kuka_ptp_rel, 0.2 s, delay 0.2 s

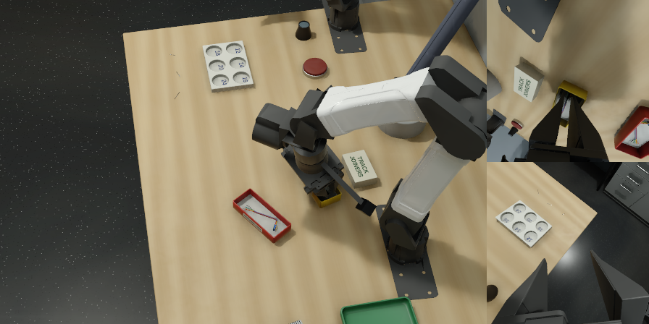R joints -44 -20 138 48 50 84, 312 -345 119, 58 33 -74, 74 -60 31, 75. L joints 32 -13 140 51 68 -30, 178 175 22, -16 -34 -93, 86 41 -30, 13. Camera 420 1035 1223, -6 -62 -78, -99 11 -1

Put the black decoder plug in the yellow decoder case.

L: PTP_REL {A1 -1.19, A2 -3.50, A3 -5.12, A4 4.33, A5 2.91, A6 2.57}
L: GRIP(42.8)
